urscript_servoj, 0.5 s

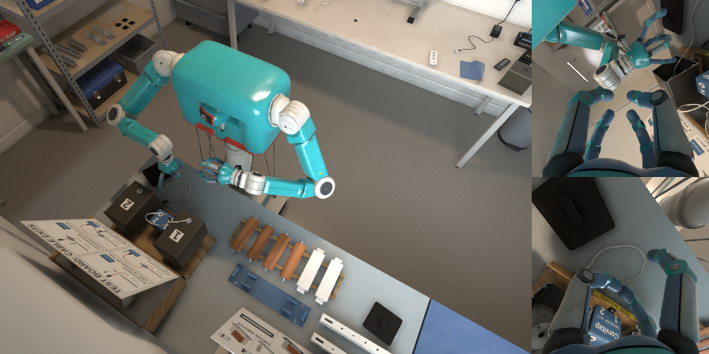R joints 43 35 -59 123 56 -104 -5, 312 -133 104, 0 -1 -100, 3 100 -1, 0, tips 0 -7 109, 54 0 124, 0 6 109, -84 0 118. L joints 4 36 -26 137 88 -43 -32, 289 52 284, 15 -99 -7, -19 4 -98, 29, tips 0 21 123, 22 0 123, 0 -21 123, -22 0 123. Torso joints 469. Base. Camera 773 596 1337, -46 -26 -85, -51 86 2
servoj([0.7557, 0.6040, -1.0345, 2.1432, 0.9717, -1.8186, -0.0860]) # right
rq_move(255) # right
set_thumb([0.000, -0.007, 0.109]) # right
set_index([0.054, 0.000, 0.124]) # right
set_middle([0.000, 0.006, 0.109]) # right
set_ring([-0.084, 0.000, 0.118]) # right
servoj([0.0774, 0.6319, -0.4475, 2.3914, 1.5363, -0.7495, -0.5651]) # left
rq_move(196) # left
set_thumb([0.000, 0.021, 0.123]) # left
set_index([0.022, 0.000, 0.123]) # left
set_middle([0.000, -0.021, 0.123]) # left
set_ring([-0.022, 0.000, 0.123]) # left
set_torso([0.469])
set_base([0.000, 0.000, 0.0000])

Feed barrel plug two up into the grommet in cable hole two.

servoj([0.8176, 0.5834, -1.1127, 2.0649, 0.9763, -1.7417, 0.2093]) # right
rq_move(215) # right
set_thumb([0.000, -0.017, 0.111]) # right
set_index([0.097, 0.000, 0.108]) # right
set_middle([0.000, 0.017, 0.111]) # right
set_ring([-0.096, 0.000, 0.108]) # right
servoj([0.0761, 0.6317, -0.4481, 2.3902, 1.5375, -0.7493, -0.5683]) # left
rq_move(195) # left
set_middle([0.000, -0.022, 0.123]) # left
set_ring([-0.023, 0.000, 0.123]) # left
